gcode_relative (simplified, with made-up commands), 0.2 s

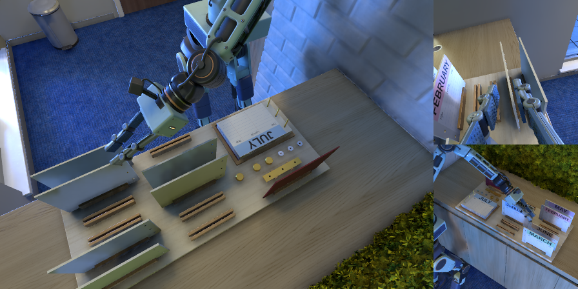R 405 -514 213, -4 -83 -55, -100 1 6, 26. Base. Camera 723 -443 687, -41 26 -87, 49 87 3

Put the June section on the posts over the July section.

G91 G1 X-6.1 Y-27.7 Z-13.3 A-0.2 B-2.4 C-0.5 S26.0
